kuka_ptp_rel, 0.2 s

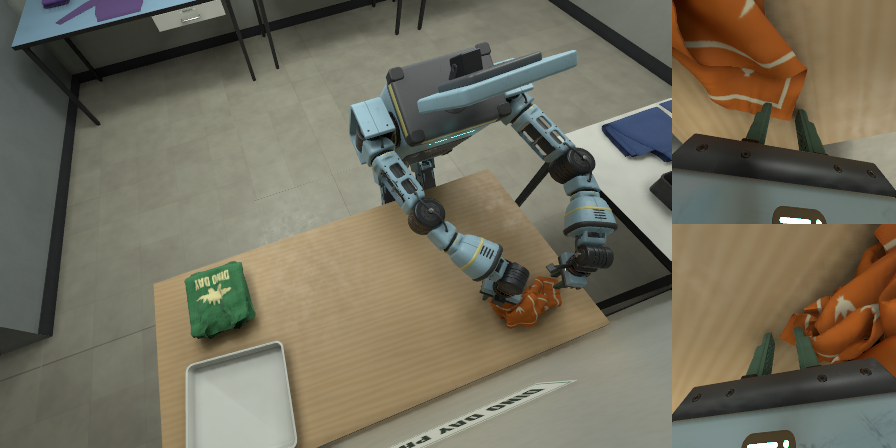R joints 106 -5 -92 33 -95 78 -98, 647 -20 15, 3 4 -100, 68 73 4, 29. L joints 104 21 -84 48 -101 80 -91, 666 229 13, 3 0 -100, -88 48 -2, 34. Torso joints 394. Base. Camera 783 -558 1131, -48 10 -87, 32 95 -7

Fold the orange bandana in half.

R: PTP_REL {A1 0.01, A2 -1.10, A3 0.23, A4 -2.32, A5 0.35, A6 0.24, A7 -1.27}
R: GRIP(21.7)
L: PTP_REL {A1 0.21, A2 -0.87, A3 0.11, A4 -1.63, A5 0.18, A6 0.12, A7 -0.77}
L: GRIP(22.2)
